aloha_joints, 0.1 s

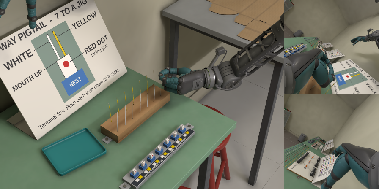R joints 8 7 -26 129 -8 -75 19, 517 -79 404, 40 8 -91, 90 16 41, 96, tips 15 -12 123, 21 106 124, 4 106 125, -13 107 122. L joints -45 9 -31 78 4 60 66, 135 4 124, 50 -87 0, -86 -49 -13, 0, tips 18 -40 106, 19 -50 108, 6 -44 66, -10 -42 58. Torso joints 544. Base. Camera 830 818 941, -47 -61 -64, -79 62 -1
[-0.778, 0.150, -0.546, 1.370, 0.077, 1.050, 1.148, 0.00, 0.018, -0.040, 0.106, 0.019, -0.050, 0.108, 0.006, -0.044, 0.066, -0.010, -0.042, 0.058, 0.147, 0.130, -0.453, 2.258, -0.142, -1.311, 0.328, 1.00, 0.015, -0.012, 0.123, 0.021, 0.106, 0.124, 0.004, 0.106, 0.125, -0.013, 0.107, 0.122, 0.544, 0.000, 0.000, 0.000]

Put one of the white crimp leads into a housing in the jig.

[-0.806, 0.200, -0.570, 1.445, 0.125, 1.029, 1.119, 0.00, 0.018, -0.043, 0.104, 0.020, -0.047, 0.106, 0.006, -0.044, 0.065, -0.010, -0.042, 0.058, 0.148, 0.129, -0.453, 2.258, -0.142, -1.312, 0.328, 1.00, 0.015, -0.012, 0.123, 0.021, 0.106, 0.124, 0.004, 0.106, 0.125, -0.013, 0.107, 0.122, 0.544, 0.000, 0.000, 0.000]
